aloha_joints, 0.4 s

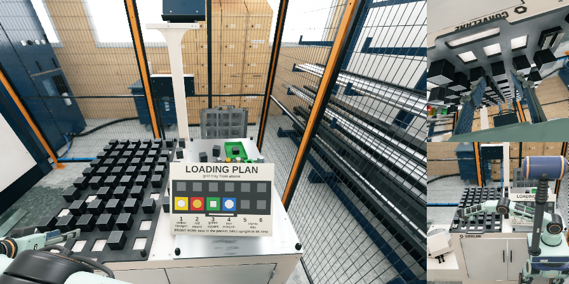R joints -82 66 -11 52 -36 59 97, 368 646 103, 67 -1 -75, 1 100 -1, 63. Torso joints 450. Base. Camera 9 130 708, 84 -4 -54, -5 -100 0
[-1.428, 1.149, -0.198, 0.915, -0.635, 1.028, 1.690, 0.45, 0.450, 0.000, 0.000, 0.000]

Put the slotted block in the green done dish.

[-1.428, 1.150, -0.198, 0.913, -0.635, 1.030, 1.690, 0.45, 0.450, 0.002, 0.050, 0.001]
